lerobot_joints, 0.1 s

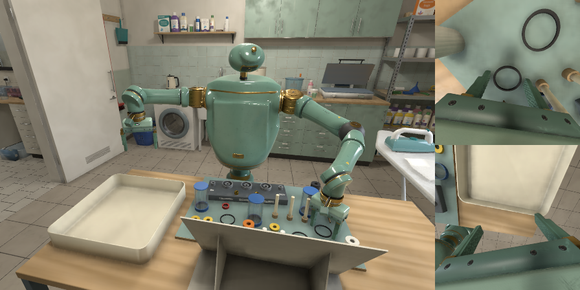R joints 103 73 -86 109 137 -123 55, 424 -385 1092, 1 0 -100, 41 -91 1, 110. L joints 76 51 -85 79 107 -92 16, 526 357 884, 0 0 -100, -64 -77 0, 70. Torso joints 355. Base. Camera 1211 116 1479, -90 -19 -40, -21 98 0
{"right_j1.pos": 102.7, "right_j2.pos": 72.8, "right_j3.pos": -85.7, "right_j4.pos": 109.3, "right_j5.pos": 137.3, "right_j6.pos": -122.8, "right_j7.pos": 55.0, "right_grip.pos": 100, "left_j1.pos": 76.0, "left_j2.pos": 50.9, "left_j3.pos": -84.9, "left_j4.pos": 78.8, "left_j5.pos": 106.7, "left_j6.pos": -91.9, "left_j7.pos": 16.3, "left_grip.pos": 64, "t1.pos": 355.0, "forward.pos": 0.0, "left.pos": 0.0, "turn_left.pos": 0.0}

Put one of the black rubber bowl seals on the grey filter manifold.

{"right_j1.pos": 102.7, "right_j2.pos": 72.8, "right_j3.pos": -85.7, "right_j4.pos": 109.3, "right_j5.pos": 137.3, "right_j6.pos": -122.8, "right_j7.pos": 55.0, "right_grip.pos": 100, "left_j1.pos": 76.0, "left_j2.pos": 51.0, "left_j3.pos": -84.9, "left_j4.pos": 79.1, "left_j5.pos": 106.7, "left_j6.pos": -92.0, "left_j7.pos": 16.4, "left_grip.pos": 27, "t1.pos": 355.0, "forward.pos": 0.2, "left.pos": 0.1, "turn_left.pos": 0.0}
